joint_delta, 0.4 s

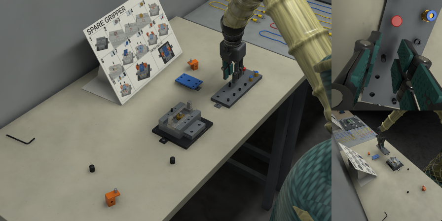R joints 130 10 -31 90 17 -38 46, 739 -611 62, 1 -14 -99, -100 -6 0, 26. Torso joints 612. Base. Camera -110 747 1164, 51 -59 -63, -75 -66 0

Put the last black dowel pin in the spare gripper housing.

R497501501501500505499500 B500500500
